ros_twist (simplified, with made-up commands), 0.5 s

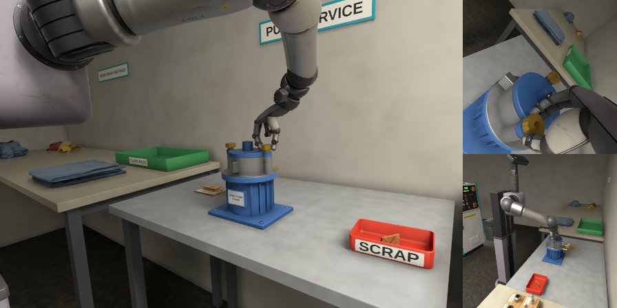R 487 -206 197, -1 0 -100, 7 100 0, 21, tips 10 22 104, 20 55 105, 6 56 105, -8 37 47. Base. Camera -114 -596 292, 75 64 -15, 64 -76 -5

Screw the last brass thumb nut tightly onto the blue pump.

twist: {linear: {x: -0.001, y: 0.001, z: 0.000}, angular: {x: 0.01, y: -0.01, z: -0.21}}
gripper: {position: 0.006}
thumb: {thumb_x: 0.002, thumb_y: 0.001, thumb_z: -0.001}
index: {index_x: 0.000, index_y: 0.000, index_z: 0.000}
middle: {middle_x: 0.000, middle_y: 0.000, middle_z: 0.000}
ring: {ring_x: 0.000, ring_y: 0.000, ring_z: 0.000}
cmd_vel: {linear: {x: 0.000, y: 0.000}, angular: {z: 0.000}}
